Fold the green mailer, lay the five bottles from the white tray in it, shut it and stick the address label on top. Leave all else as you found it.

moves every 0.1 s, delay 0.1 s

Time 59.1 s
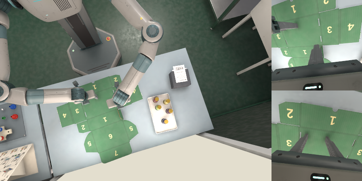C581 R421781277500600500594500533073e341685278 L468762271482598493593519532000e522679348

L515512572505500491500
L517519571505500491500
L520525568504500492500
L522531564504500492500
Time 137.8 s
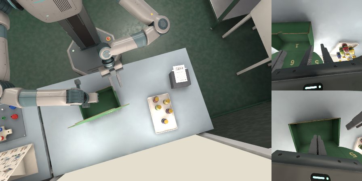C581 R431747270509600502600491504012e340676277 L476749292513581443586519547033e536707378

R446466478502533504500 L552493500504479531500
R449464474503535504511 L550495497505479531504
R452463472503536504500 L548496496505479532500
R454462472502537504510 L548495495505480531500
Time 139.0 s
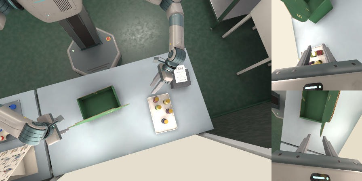C581 R405720233498600506538506408050e335660277 L529744287456573448480549585045e548702407

L549492494505480530500
R498499500 L547491493505479530504
L547493492505479531500
L545498490505479531500
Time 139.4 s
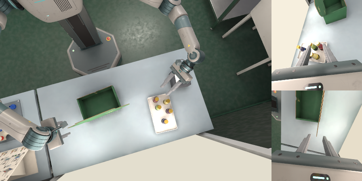C581 R405720232498600505536505407050e336660277 L546742284445558440445529578049e546704401

L535510486505479530500
L521520483505481527500
L508518487503487519500
L502510493502493509500
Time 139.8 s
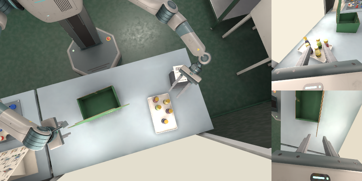C581 R406721232498600505536505407050e336660277 L556747279442543431424502565049e541708392

hold
hold
hold
L488513490
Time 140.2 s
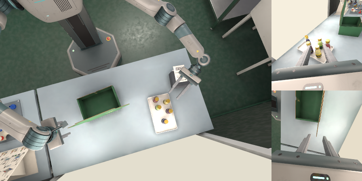C581 R406720232498600505536505407050e336660277 L557747278443542430422500563049e541709391

L478525480
L475529477
L481523481
L489513490
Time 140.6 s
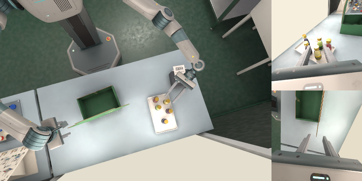C581 R406721232498600505536505407050e336660277 L550756271443542430423500563049e537713385

hold
hold
L498498501
L498498501500500500460
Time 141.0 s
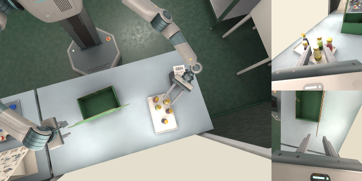C581 R406720232498600505536505407050e336660277 L549758270443542430422500563049e536714384

L498498501500500500460
L498498501500500500468
hold
hold
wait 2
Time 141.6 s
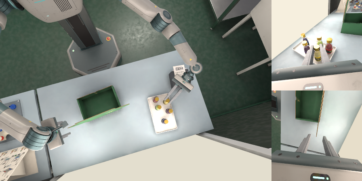C581 R406721232498600505536505407050e336660277 L549758270443543430422500563023e536714384

hold
L498497501
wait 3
L497473506499505494500
L495450512498510488500
L483444524496517480500
L468458535496522475500
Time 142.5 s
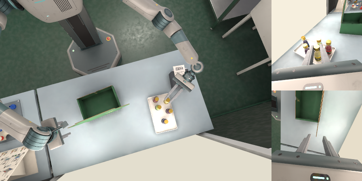C581 R406721232498600505536505407050e336660277 L549751271442545432426505567023e539711387

L455476542496525472500
L450487544496527471500
L448493545496527471500
L447496543496527471500
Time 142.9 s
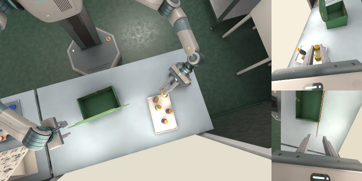C581 R406720232498600505536505407050e336660277 L534740286444564447457531584023e547702405

L443498538496527472500
L438499530496527472500
L433501516496526473500
L429504501496524474500
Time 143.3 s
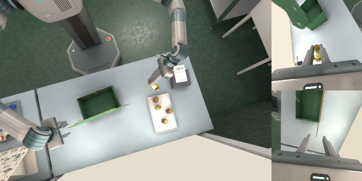C581 R406720232498600505536505407050e336660277 L514739298454579460498544590023e549698409

L427506489497522476500
L427506481497520478500
L428506478496519479500e477507433
L428506477496518480500
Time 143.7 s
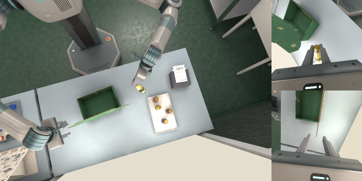C581 R406721232498600505536505407050e337660277 L490742295469589467534543584023e543701390

L428506477496518480500
L428505476497518480500
L428505476497518479500
L428505476496518479500
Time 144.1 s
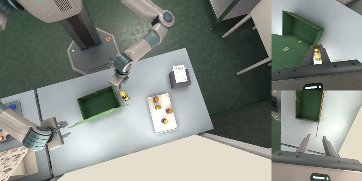C581 R406720232498600505536505407050e336660277 L465745286485594468561534572023e530701364

L428505476496518479500
L428505476496519479500
L429506476497519479500
L431510476497518480500
